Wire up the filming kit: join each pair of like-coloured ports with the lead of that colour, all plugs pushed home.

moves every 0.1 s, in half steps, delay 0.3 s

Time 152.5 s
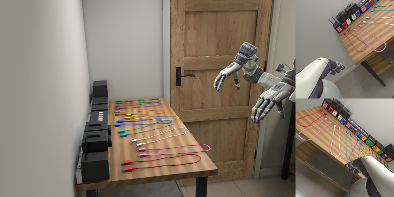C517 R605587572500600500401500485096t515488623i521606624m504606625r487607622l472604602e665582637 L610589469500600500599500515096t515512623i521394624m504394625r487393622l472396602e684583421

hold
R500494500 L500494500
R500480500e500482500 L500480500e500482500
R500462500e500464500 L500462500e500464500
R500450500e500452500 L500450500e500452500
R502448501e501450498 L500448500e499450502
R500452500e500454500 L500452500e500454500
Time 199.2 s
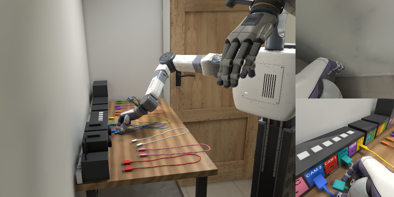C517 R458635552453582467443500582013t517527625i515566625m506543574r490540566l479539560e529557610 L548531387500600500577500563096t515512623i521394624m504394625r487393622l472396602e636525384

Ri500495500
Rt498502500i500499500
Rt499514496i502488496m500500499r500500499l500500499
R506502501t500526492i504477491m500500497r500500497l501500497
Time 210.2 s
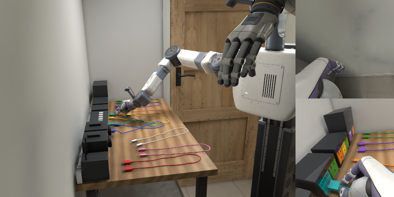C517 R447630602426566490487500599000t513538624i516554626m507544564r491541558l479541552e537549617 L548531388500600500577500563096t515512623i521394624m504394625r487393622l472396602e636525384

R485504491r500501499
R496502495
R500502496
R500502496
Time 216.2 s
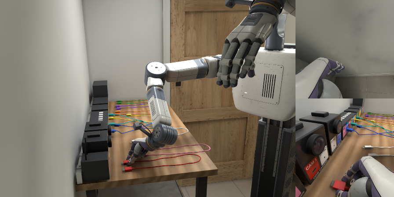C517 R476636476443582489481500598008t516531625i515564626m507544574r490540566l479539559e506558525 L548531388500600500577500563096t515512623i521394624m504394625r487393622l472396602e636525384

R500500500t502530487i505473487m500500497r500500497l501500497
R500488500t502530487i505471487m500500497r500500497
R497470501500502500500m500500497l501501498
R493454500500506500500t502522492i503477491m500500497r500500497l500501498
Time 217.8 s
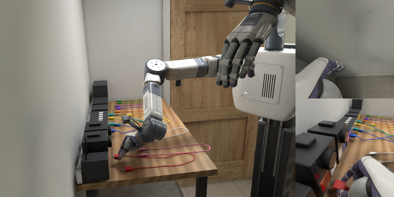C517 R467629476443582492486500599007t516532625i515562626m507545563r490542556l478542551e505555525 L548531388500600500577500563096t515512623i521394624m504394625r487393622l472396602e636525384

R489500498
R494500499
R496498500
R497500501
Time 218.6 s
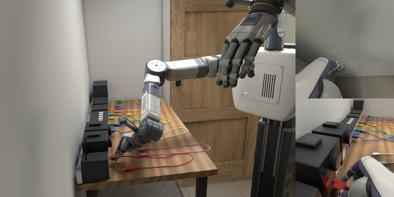C517 R464629475443582493486499599007t516532625i515562626m507545563r490542556l478542551e506555524 L548531388500600500577500563096t515512623i521394624m504394625r487393622l472396602e636525384

R493502500t502520493i503481493
R494502499t503523492i504479492
Rt504525490i505476490
Rt504527489i505473489
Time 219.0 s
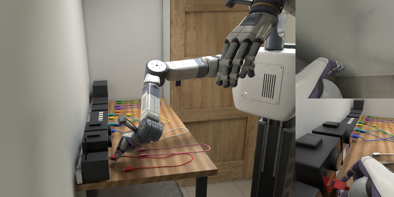C517 R464629475443582493487499599007t516532625i515562626m507545563r490542556l478542551e506555524 L548531388500600500577500563096t515512623i521394624m504394625r487393622l472396602e636525384

Rt505529488i502469486
Rt509527489i497469485
Rt511521493i501477491
Rt508515495i502484494m500500499
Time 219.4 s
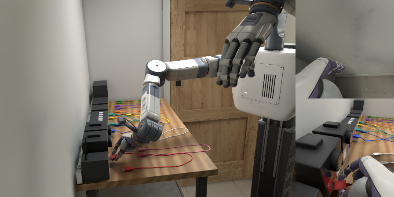C517 R463629475443582493487499599004t512535624i522562626m507545563r490543556l478542551e506555524 L548531388500600500577500563096t515512623i521394624m504394625r487393622l472396602e636525384

R502500501t505518494i503481493
R503500502t503521492i503478491
R511500502t500515495i503484495
R515498502t499514496i502486496
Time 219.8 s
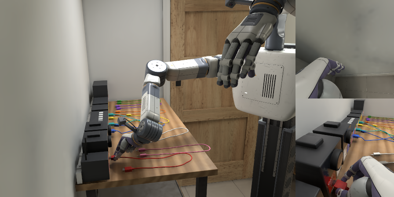C517 R463629475443582493486499599006t519532625i515563626m507545562r490543556l478542551e506555523 L548531388500600500577500564096t515512623i521394624m504394625r487393622l472396602e636525384

R515498502
R511500502t499514496i502485495m500500501
R506502501
hold
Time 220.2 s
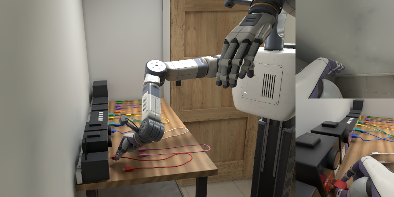C517 R465629475443582493486499599007t519532625i515563626m507545562r490543556l478542551e506555524 L547531388500600500577500563096t515512623i521394624m504394625r487393622l472396602e636525384

R500500500
hold
hold
R498498499506494494500
R494498499511488490500
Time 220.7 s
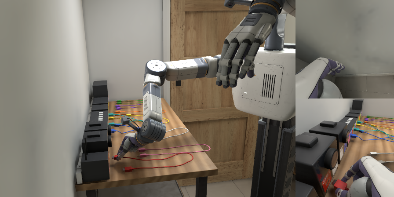C517 R466629475443582493487499599007t519532625i515563626m507545563r490543556l478542551e506555524 L548531388500600500577500563096t515512623i521394624m504394625r487393622l472396602e636525384

R492498498513484487500
R495498497513484487500
R497498498508490491500t499515495
R498498499
hold
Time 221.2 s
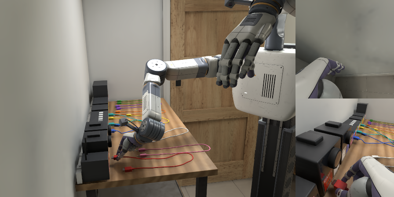C517 R466629475448585494480494598007t519532625i515563626m507545563r490543556l478542551e506554524 L548531388500600500577500563096t515512623i521394624m504394625r487393622l472396602e636525384

R500500500500500500500
R500500500
R497500501
R493500503497500501500
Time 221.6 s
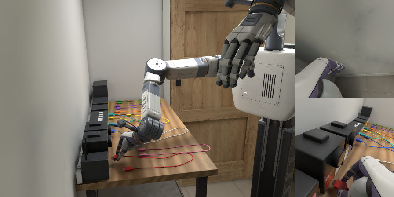C517 R465629475452587495475491596007t517532625i515563626m507545563r490543556l478542551e506554524 L548531388500600500577500563096t515512623i521394624m504394625r487393622l472396602e636525384

R489500503
R490500501497500501500
R492500498
R495498497
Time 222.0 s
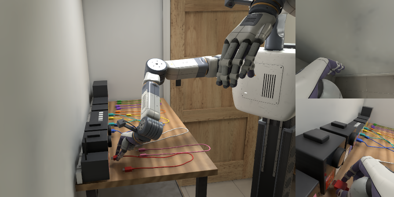C517 R465629475452587495475492596007t517532625i515563626m507545563r490543556l478542551e506554524 L548531388500600500577500563096t515512623i521394624m504394625r487393622l472396602e636525384

R497498498
R497502501
hold
R496502500
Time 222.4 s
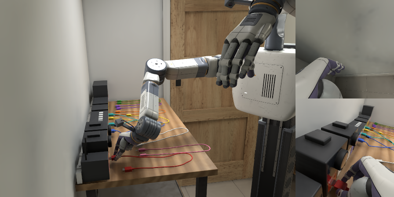C517 R463629475451587494475493597007t517532625i515563626m507545563r490543556l478542551e506554525 L548531388500600500577500563096t515512623i521394624m504394625r487393622l472396602e636525384

R494500499
R493500500t501517495i503482494
R493502500t502520493i504479492
Rt503523492i505476491
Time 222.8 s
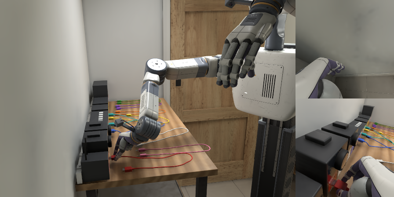C517 R463629475451587494475493597007t516532625i515563626m507545563r490543556l478542551e506554525 L548531388500600500577500563096t515512623i521394624m504394625r487393622l472396602e636525384

Rt504526490i505474489
Rt505528489i503471487
Rt506528488i501469485
Rt507526490i505473488
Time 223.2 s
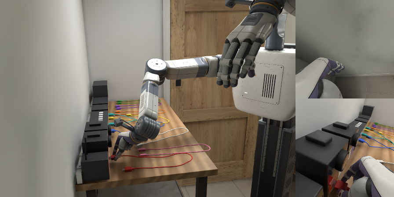C517 R463629475451587494475493597006t515533624i518563626m507545563r490543556l478542551e506554525 L548531388500600500577500563096t515512623i521394624m504394625r487393622l472396602e636525384

R497502498t507529488i506470487
R496504495
R492506493
R491504495
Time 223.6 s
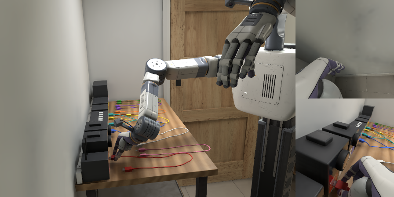C517 R462629475451587494475493597006t514533624i515562625m507545563r490543556l478542551e506554524 L548531387500600500577500563096t515512623i521394624m504394625r487393622l472396602e636525384

R489504496
R487504494
R485504493
R484504495
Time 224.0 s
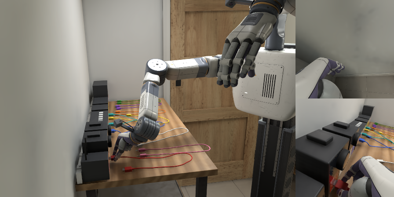C517 R462629475451587494475493597006t515533624i515563626m507545563r490543556l478542551e506554524 L548531388500600500577500563096t515512623i521394624m504394625r487393622l472396602e636525384

R483506494
R481506493
R481506493t505529488
R479506492
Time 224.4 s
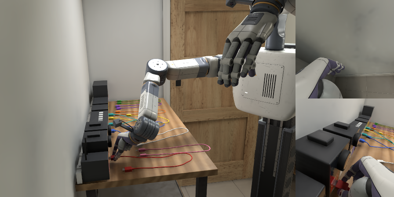C517 R462629475452587494475493597006t514534624i515563626m507545563r490543556l478542551e506554523 L548531388500600500577500563096t515512623i521394624m504394625r487393622l472396602e636525384

hold
hold
R488506493
R492506493
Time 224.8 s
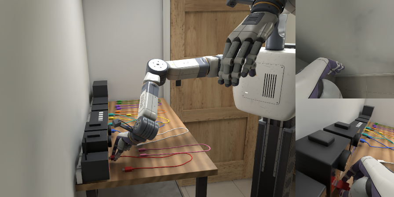C517 R461629474452587494476493597005t511534624i515564626m507545563r490543556l478542551e506555523 L549531388500600500577500563096t515512623i521394624m504394625r487393622l472396602e636525384

hold
hold
hold
R492504493t506522492i505474490
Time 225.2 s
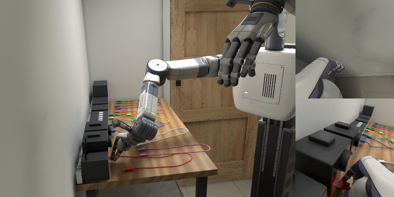C517 R461629474452587494476493597005t510535624i515564626m507545563r490543556l478542551e506555523 L548531388500600500577500563096t515512623i521394624m504394625r487393622l472396602e636525384

Rt502509497i502490497
Rt500499500i499501500
Rt499496500i496502499
R496504495t501494500i499503499
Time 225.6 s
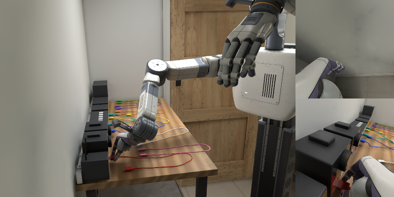C517 R461629474452587494476493597005t511535624i516565626m507545563r490543556l478542551e506555523 L548531388500600500577500563096t515512623i521394624m504394625r487393622l472396602e636525384

R499502497500500500500t503491501i500503499m500499505r500499502l500499501
R503500499i500501499m500498507r500498506l501498505
Rt503496501i500499500m499498508r500499505l500498504
Rt502499500m499500506r500499503l501498506
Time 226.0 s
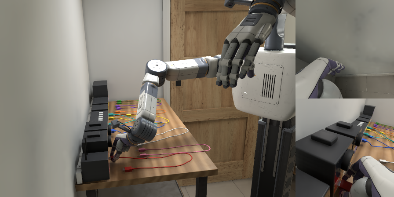C517 R460630474451587494475493597010t510532623i514569626m507545563r490543556l478542551e506555523 L547531387500600500577500564096t515512623i521394624m504394625r487393622l472396602e636525384

Rt502500500i500498500m499501504r500498503
Rm500500502r500498503l501500504
R502500501m500500502r500499503l500500502
R504500500i500498500
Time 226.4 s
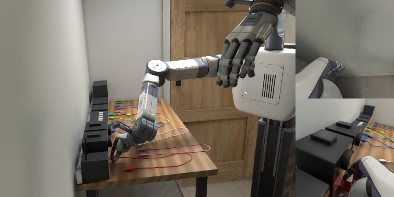C517 R460630474451587494475493597016t514526624i515571626m506543571r490541561l478540555e506555523 L548531388500600500577500563096t515512623i521394624m504394625r487393622l472396602e636525384

R510502503496502507500r500501502l500500501
R517504506492504516500
R522506511491506523500
R523508509490506524500
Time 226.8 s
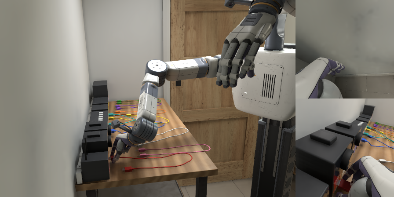C517 R460630474451587494475493597016t515526624i515570626m506543574r490539564l478539559e506555523 L548531388500600500577500563096t515512623i521394624m504394625r487393622l472396602e636525384

R520508510490506524500
R518506509491506523500
R516506508491508523500
R516506505491506523500
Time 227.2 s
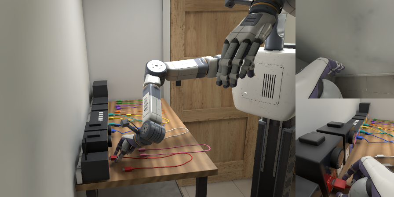C517 R464630475439579491479496598015t515526624i515569626m506543574r490540566l478539560e506556524 L548531388500600500577500563096t515512623i521394624m504394625r487393622l472396602e636525384

R511504504493504515500
hold
hold
hold
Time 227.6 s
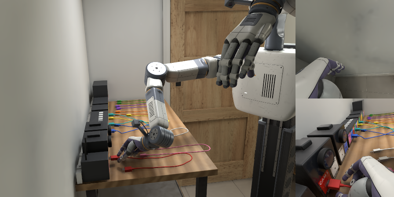C517 R467631477427568489484499599015t515526624i515569626m506543574r490540566l478539560e506558524 L548531388500600500577500563096t515512623i521394624m504394625r487393622l472396602e636525384

Rt500505500i500494500
R501500503
Ri500493500
R499500502t500504500i501493500
R498500499t500504500i501493500
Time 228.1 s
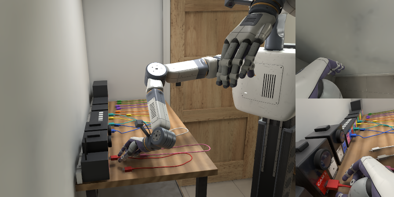C517 R467631477425566489485500599014t515527624i515568626m506543574r490540566l478539560e506558524 L548531388500600500577500563096t515512623i521394624m504394625r487393622l472396602e636525384

R498500499t500504500i501493500
R498500499t500504500i501493499
Rt500504500i501494499
Rt500504500i500498500
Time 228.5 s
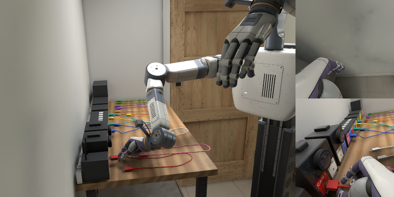C517 R467631477425566489485500599004t515532624i516559626m506543574r490540566l478539560e506558524 L548531388500600500577500563096t515512623i521394624m504394625r487393622l472396602e636525384

R497500498t500504499i500495499
R495496492t501512496i502486495m500500498r500500498l500500498
R494492487t502520492i504477490m500500497r500500497l501500497
R490492489t504522491i505475489m500500497
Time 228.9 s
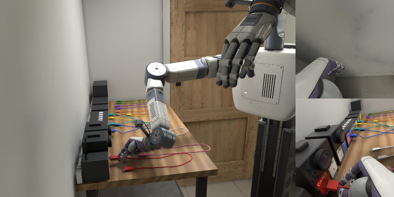C517 R467631477425566489485500599000t515536625i516554626m506543574r490540566l478539560e506558524 L548531388500600500577500563096t515512623i521394624m504394625r487393622l472396602e636525384

R486496492t504521492m500500497r500500497l501501497
R485498493m500500497r500500497
Rm500500497l500500498
Rm500500497r500500497l500500498
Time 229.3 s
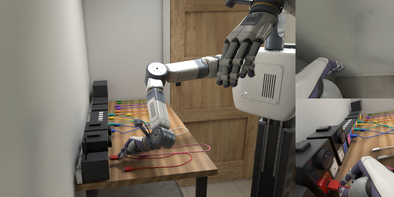C517 R467630476426566489485500599000t514538624i516554626m506543571r490540563l479539557e506558523 L548531388500600500577500563096t515512623i521394624m504394625r487393622l472396602e636525384

hold
Rm500500497r500501497l500501498
R484502495
R481502493m500500497l500501498
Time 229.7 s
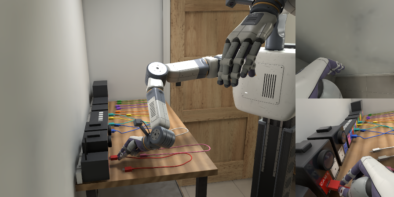C517 R467630476426566489485500599000t514538624i516554626m506543567r490540559l479540554e506558523 L548531388500600500577500563096t515512623i521394624m504394625r487393622l472396602e636525384

R476504493
R474504493m500501498r500501499
R472502492
R470500491
R473502491t504520492r499501499l500501499
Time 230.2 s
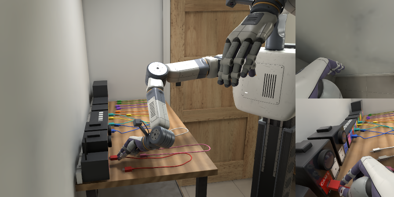C517 R466630476426566489485500599000t513539624i516554626m506543564r490541557l478541552e506558523 L548531388500600500577500563096t515512623i521394624m504394625r487393622l472396602e636525384

R474502493
R480504495
R493504496
R499504497
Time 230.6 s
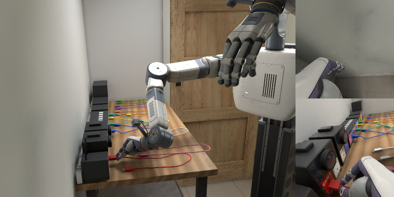C517 R465630475426566489486500599000t513539624i516555626m506544563r490542556l478541551e506558523 L549531388500600500577500563096t515512623i521394624m504394625r487393622l472396602e636525384

R499504497
R499502497
hold
hold
